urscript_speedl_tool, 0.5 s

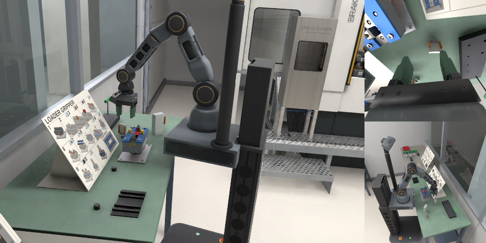R -238 513 1457, 0 100 -1, -97 0 26, 58. Base. Camera 1516, 2 34 94, 100 -6 0

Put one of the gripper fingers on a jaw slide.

speedl(in_tool([-0.035, 0.043, 0.049, 0.00, 0.01, 0.25]), a=5)
rq_move(99)
set_base([0.000, 0.000, 0.000])
